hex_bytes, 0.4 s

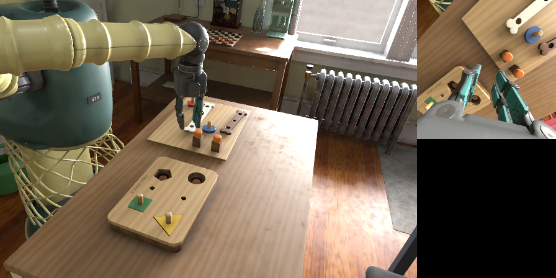R -30 455 782, -1 100 0, 96 1 27, 34. Camera 597, 3 55 83, 100 -6 0

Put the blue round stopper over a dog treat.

B99AEB831800800800B22
